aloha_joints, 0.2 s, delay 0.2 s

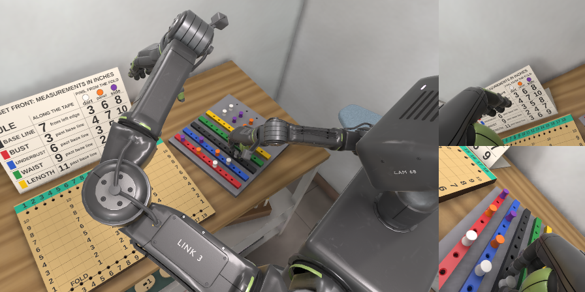R joints 16 40 -38 115 14 -73 48, 448 -203 46, 1 0 -100, 100 -1 1, 1, tips 16 35 124, 17 57 125, 7 45 63, -10 43 56, -22 42 51. L joints 106 14 -79 81 -111 93 -115, 555 3 430, 0 0 -100, -100 0 0, 96, tips 15 12 123, 21 -106 124, 4 -106 125, -13 -107 122, -28 -104 102. Torso joints 469. Base. Camera 98 374 988, 35 -48 -81, -74 -67 7
[1.852, 0.243, -1.374, 1.421, -1.937, 1.617, -2.007, 1.00, 0.015, 0.012, 0.123, 0.021, -0.106, 0.124, 0.004, -0.106, 0.125, -0.013, -0.107, 0.122, -0.028, -0.104, 0.102, 0.282, 0.694, -0.668, 2.000, 0.248, -1.275, 0.831, 0.01, 0.016, 0.035, 0.124, 0.017, 0.057, 0.125, 0.007, 0.045, 0.063, -0.010, 0.043, 0.056, -0.022, 0.042, 0.051, 0.469, 0.000, 0.000, 0.000]

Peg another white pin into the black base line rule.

[1.851, 0.241, -1.375, 1.417, -1.937, 1.615, -2.010, 1.00, 0.015, 0.012, 0.123, 0.021, -0.106, 0.124, 0.004, -0.106, 0.125, -0.013, -0.107, 0.122, -0.028, -0.104, 0.102, 0.277, 0.691, -0.671, 1.987, 0.244, -1.264, 0.831, 0.00, 0.016, 0.034, 0.124, 0.017, 0.056, 0.125, 0.007, 0.045, 0.062, -0.010, 0.044, 0.055, -0.021, 0.041, 0.051, 0.468, 0.000, 0.000, 0.000]
